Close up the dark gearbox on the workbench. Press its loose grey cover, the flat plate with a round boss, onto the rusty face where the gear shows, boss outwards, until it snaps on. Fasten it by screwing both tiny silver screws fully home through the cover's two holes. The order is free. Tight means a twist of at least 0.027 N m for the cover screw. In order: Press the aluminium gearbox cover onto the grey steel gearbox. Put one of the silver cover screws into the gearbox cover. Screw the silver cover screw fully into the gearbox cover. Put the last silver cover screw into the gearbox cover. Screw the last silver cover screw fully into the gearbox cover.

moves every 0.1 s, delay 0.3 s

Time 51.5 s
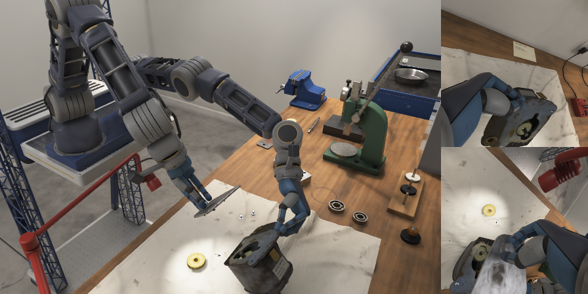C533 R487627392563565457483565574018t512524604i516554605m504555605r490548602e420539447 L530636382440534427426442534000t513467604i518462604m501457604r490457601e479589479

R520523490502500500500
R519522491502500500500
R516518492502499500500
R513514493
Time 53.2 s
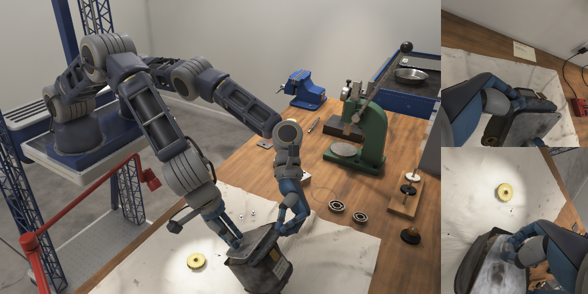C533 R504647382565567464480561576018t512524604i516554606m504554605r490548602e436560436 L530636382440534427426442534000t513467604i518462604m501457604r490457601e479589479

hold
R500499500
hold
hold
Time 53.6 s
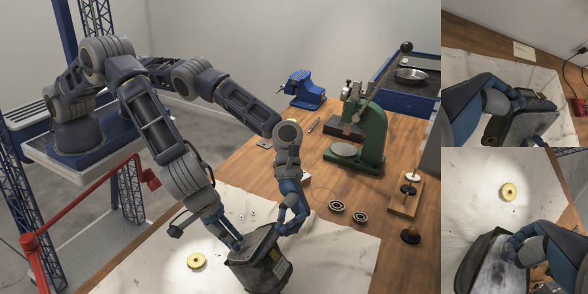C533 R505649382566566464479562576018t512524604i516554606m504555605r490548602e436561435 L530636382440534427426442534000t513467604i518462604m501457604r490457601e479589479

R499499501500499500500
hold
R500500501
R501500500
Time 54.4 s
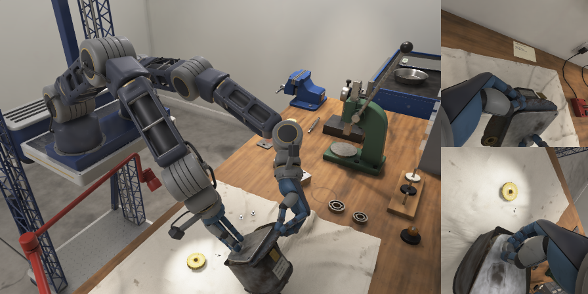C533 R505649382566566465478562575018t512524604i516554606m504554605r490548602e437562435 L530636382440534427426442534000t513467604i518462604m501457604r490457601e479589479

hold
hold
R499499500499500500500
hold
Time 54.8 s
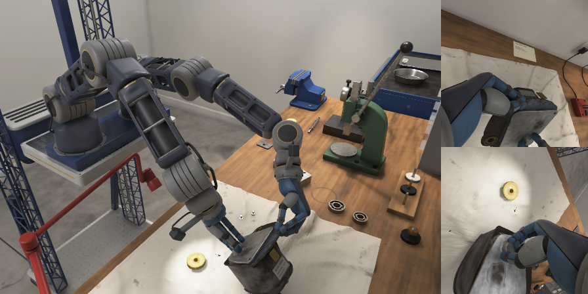C533 R505649382566566465478562575018t512524604i516554606m504554605r490548602e437562435 L530636382440534427426442534000t513467604i518462604m501457604r490457601e479589479

hold
R500499500
hold
hold
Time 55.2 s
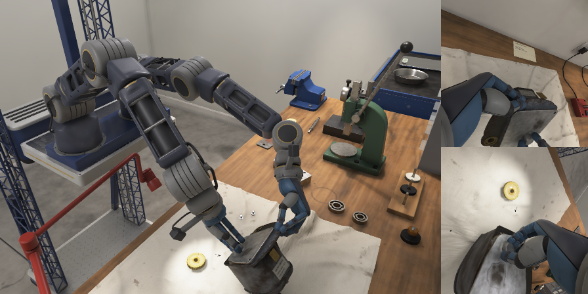C533 R505649381566566464478563575018t512524604i516554606m504554605r490548602e437562435 L530636382440534427426442534000t513467604i518462604m501457604r490457601e479589479

hold
R500500501500499500500
R500501500
R501501500
R501502499
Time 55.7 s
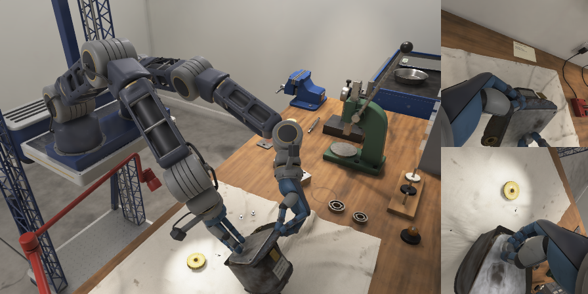C533 R506649381566566465478562575018t512524604i516554606m504554605r490548602e437563435 L530636382440534427426442534000t513467604i518462604m501457604r490457601e479589479

R502502499
hold
hold
R502503499
R503504499
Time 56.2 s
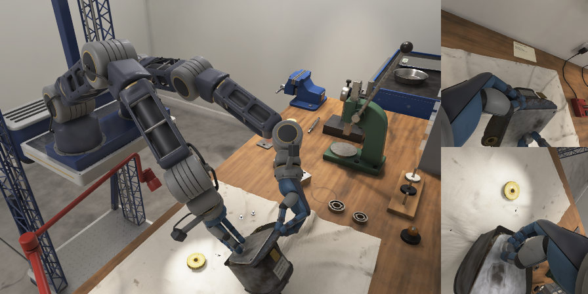C533 R506650381566566465477562575018t512524604i516554605m504554605r490548602e438563435 L530636382441534427426442534000t513467604i518462604m501457604r490457601e479589479

R503504498
R504505498
L493513501
R505506498i501483494m499493498
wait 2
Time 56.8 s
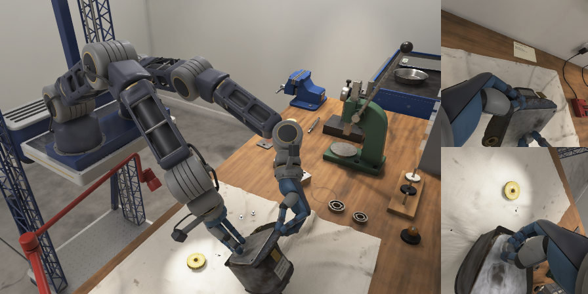C533 R506650381566566465477562575018t512523604i516553605m504554604r490548602e438564434 L530636382441534427426442534000t513467604i518462604m501456604r490457601e479590480

hold
R504507498
R505507497499499499500
R506508497
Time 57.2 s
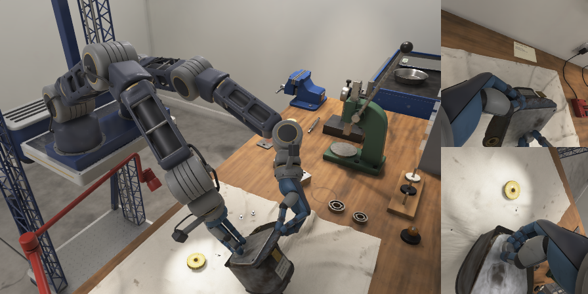C533 R506650381566566465477562575017t513523604i518553605m503553605r490548602e438564434 L530636382441534427425442534000t513467604i518462604m501457604r490457601e479589480

R506508497499499499500
hold
R506508497
hold
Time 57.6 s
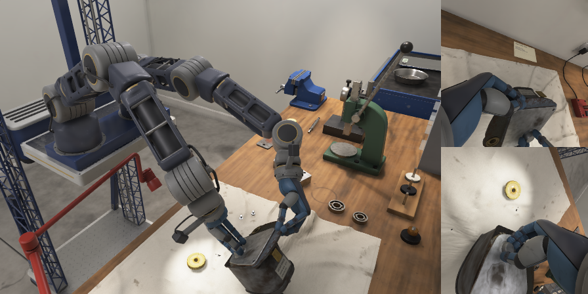C533 R506650381567566466477562575017t513523604i518553605m503552605r490548602e438565434 L530636383441534427425442533000t513467604i518461604m501457604r490457601e479589480

hold
R504506499
R502505500
R501503500
R499501501
R498500502
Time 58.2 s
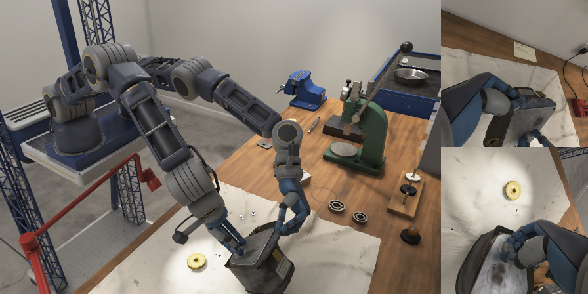C533 R506650380567566466477562575017t513523604i518553605m503552605r490548602e438564434 L530636382441534427425442534000t513467604i518462604m501457604r490457601e479589480

R498499502
R498499502
hold
hold
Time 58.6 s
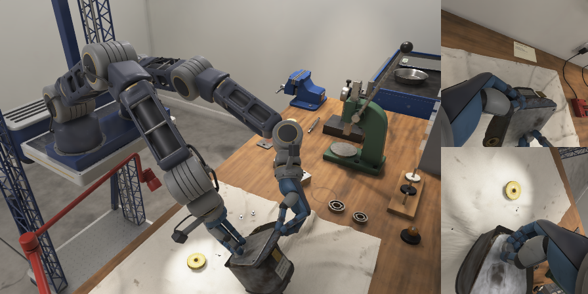C533 R506650381567566466477563574017t513523604i519553605m503553605r490548602e437563434 L530636382441534427426442534000t513467604i518462604m501457604r490457601e479589480

hold
Rt502524491i498485495 L495511501
Rt501510497i499494498m500498499 L495510501
Rt500499500i500501500m500501500r500501500 L496510501
L497509500t504470484i498515492m502507496r501502499
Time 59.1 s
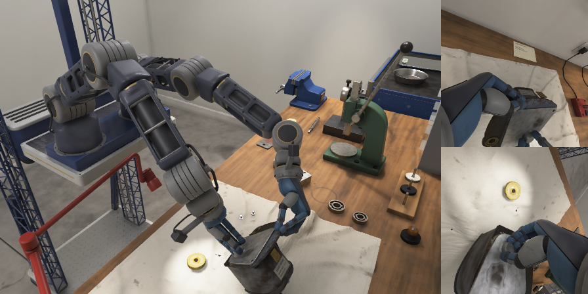C533 R506650381567566466477563574017t513523604i518553605m503553605r490548602e437563434 L530636382440534427426442534000t513467604i518462604m501457604r490457601e479589480

R498498501t500498500i501503500m500503500r500503500 Lt501489496i499505498m501502499r500501500
R496496502t500500499i500501500m500501500r500502500 L497509502t500501500i500499500m500499500r500499500
R492491505t500495500i500506500m500506500r500509500 L501507506t501503500i500497501m499497500r500497500
R489486507t500495500i500506500m500506500r500511500 L507504511t500499500i500498501m500499500r500499500
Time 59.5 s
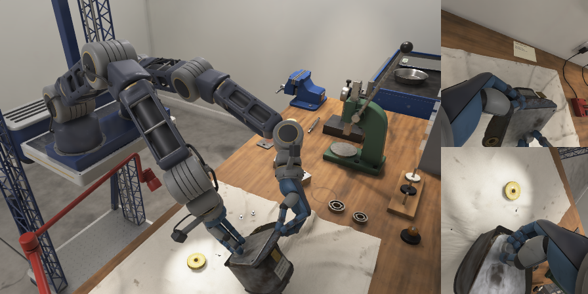C533 R506650381567566466477563574022t513520605i519555605m502555605r490549602e437563435 L531636382440534428426442534000t512468604i518462604m501457605r490457601e479590480

R488479509500500500500t500495500i499507500m501507500r500511500 L510499517t500499499i500495502m499497500r500497500
R490474510t500496500i499505500m501505500r500508500 L511493521t500502499i500493501m499494500r500494500
R491471511t500497500i499504500m501505500r500506500 L512486525t500514498i501474499m500483500r499486501
R492472510m500503500 L510485525t500513500i500478500m500486501
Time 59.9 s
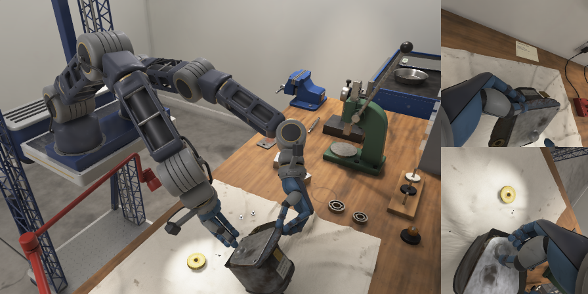C533 R502644384567566466477563574032t512516604i519561605m503561605r490560602e434556437 L533637386440535428426441533004t513473605i518460605m501455605r490455601e481590481

R495482506 L505489516t500509500i500483499m502489501r500491501
R498494502i500501500 L501496506r501493500
Li500499500m502498500
hold
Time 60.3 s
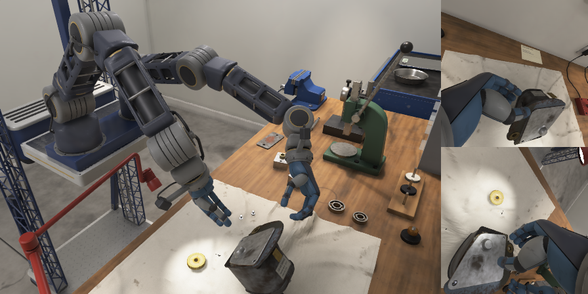C533 R499633387567566466477563574039t512513604i518565605m503565605r490566602e430549442 L538632395440535428426441533032t513484604i518439605m501440605r489442602e482582486

hold
hold
L498499501
hold
L498498501
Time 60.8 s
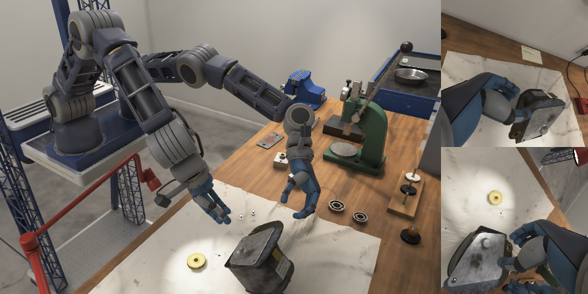C533 R499633387567566466477563574039t512513604i518565605m503565605r490566602e431549442 L538632395440535428426441534034t513484604i518438605m503438605r490437602e482582486

hold
hold
hold
Li500499500
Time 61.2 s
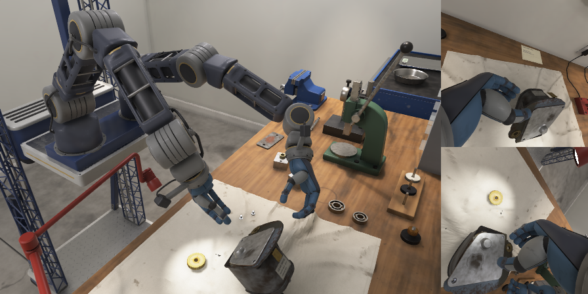C533 R499633387567566466477563574040t512513604i518565605m503565605r490566602e431549442 L538632395440535428426441534034t513484604i518438605m503438605r490437602e482582486

Lt500506501i499492501m500507497r500505498
Lt499515501i497483501m501519483r500518489
Lt500522500i496477499m502525467r501528472
Lt500521498i496481497m502518462r502524459
Lr502512465
Lm500502490r501503482
Lm500500496r500501495
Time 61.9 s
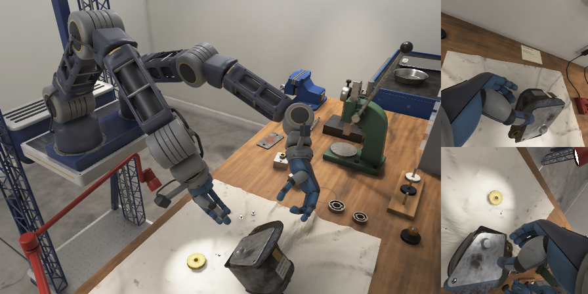C533 R499633387567566466477563574040t512513604i518565605m503565605r490566602e431549442 L538632395440535428426441534049t513501605i515418606m504460582r491460584e482582486

Lr500499497
Ri500501500
Rt500496501i499506501m500494498r500497499 Lr500499498
Rt500488501i498514501m501479485r500483492
Rt500481500i496520499m501475472r501470475
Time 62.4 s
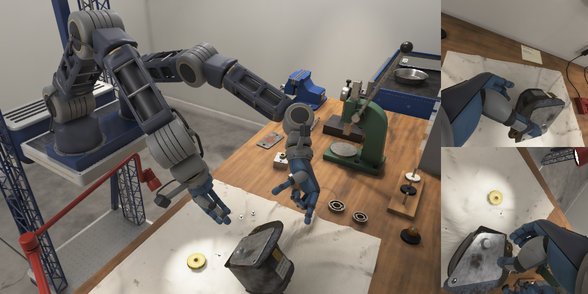C533 R499633387567566466477563574040t512513604i518565605m503565605r490566602e431549442 L538632395440535428426441534059t513510603i513414605m505463563r492467557e482582486

Rt500480498i496518497m502478462r502471462
Rm501489474r502484465
Rm501497485r501496476
Rm500500494r500501490
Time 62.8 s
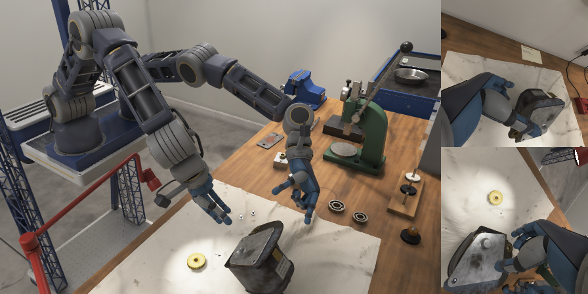C533 R499633387567566466477563574050t512499605i515582606m504543585r490543588e431549442 L538632395440535428426441534059t513510603i513414605m505463562r492466556e482582486

Rr500501495
R500498502501501500500t501507501i500487502m500500498r500500498 L500499502500500499500t500487501i500509500
R501497503503503499500t501511501i500483502 L501499505501500495500t500484501i500513500
R502495505505507498500t500515501i500484501 L503499509503500491500t500485501i500512500
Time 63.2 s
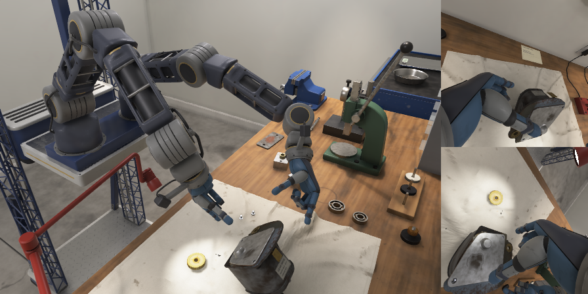C533 R499633387567566466477563574061t512490603i513589604m505537564r492534557e431549442 L538632395440535428426441534059t513510603i513414605m505463562r492466556e482582486

R503492508507511497500t500513500i500488500 L503499512505500487500t500488500i500511500
R504491510509513497500t500512500i500489500 L504499514507501484500t500487500i500513500
R504490511510513497500t500513500i500488500 L505500516507502483500t500487500i500513500
R505490511510513497500t500512500i500488500 L504501516507502483500t500489500i500512500
